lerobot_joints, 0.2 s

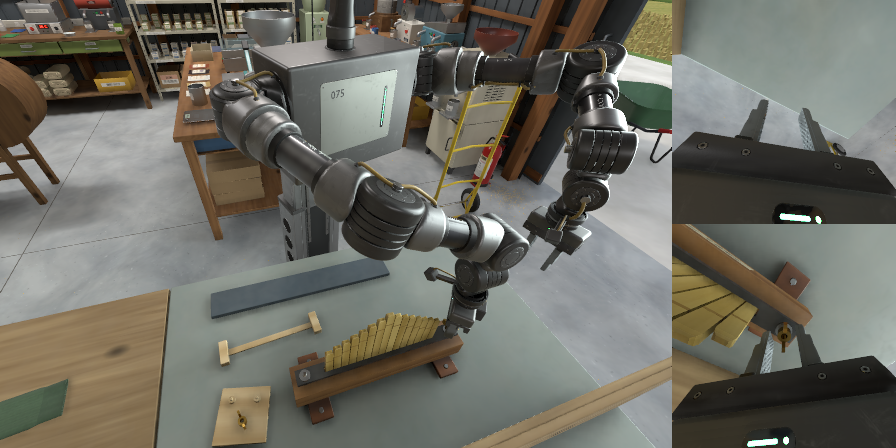R joints 85 -6 -112 67 -69 3 -46, 540 2 103, 0 0 -100, -51 86 0, 32. L joints 103 28 -116 93 -69 10 64, 561 240 221, 0 -1 -100, -100 0 0, 44. Torso joints 852. Base. Camera 680 -451 769, -60 43 -67, 57 82 3
{"right_j1.pos": 84.8, "right_j2.pos": -5.8, "right_j3.pos": -111.5, "right_j4.pos": 66.6, "right_j5.pos": -68.8, "right_j6.pos": 3.3, "right_j7.pos": -46.4, "right_grip.pos": 29, "left_j1.pos": 102.7, "left_j2.pos": 27.8, "left_j3.pos": -115.9, "left_j4.pos": 92.7, "left_j5.pos": -69.1, "left_j6.pos": 10.2, "left_j7.pos": 64.1, "left_grip.pos": 40, "t1.pos": 851.8, "forward.pos": 0.0, "left.pos": 0.0, "turn_left.pos": 0.0}

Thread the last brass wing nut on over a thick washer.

{"right_j1.pos": 84.9, "right_j2.pos": -5.7, "right_j3.pos": -111.5, "right_j4.pos": 66.7, "right_j5.pos": -68.9, "right_j6.pos": 3.4, "right_j7.pos": -46.6, "right_grip.pos": 29, "left_j1.pos": 102.7, "left_j2.pos": 27.8, "left_j3.pos": -116.0, "left_j4.pos": 92.7, "left_j5.pos": -69.1, "left_j6.pos": 10.2, "left_j7.pos": 64.1, "left_grip.pos": 40, "t1.pos": 851.8, "forward.pos": 0.0, "left.pos": 0.0, "turn_left.pos": 0.0}
